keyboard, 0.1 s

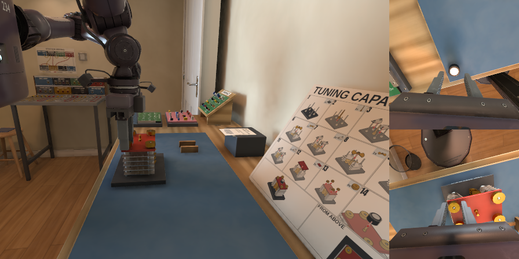R -158 185 489, 0 100 0, -3 0 100, 32. L -245 233 838, 0 100 0, -22 0 -98, 46. Base. Camera 1148, 1 29 96, 100 -4 0

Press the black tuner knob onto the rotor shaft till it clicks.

R> q12
